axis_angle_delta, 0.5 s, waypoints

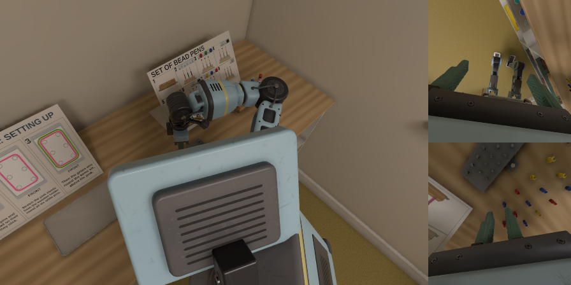R 300 -482 888, 0 -1 -100, -21 98 -1, 21. L 340 135 1044, 0 0 -100, 0 -100 0, 110. Base. Camera 217 66 1741, -4 -55 -83, -100 -5 8

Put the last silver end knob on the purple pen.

right position: 9.0 11.0 -2.7; rotation: 0.01 0.00 1.00 33.9
left position: 0.0 0.0 0.0
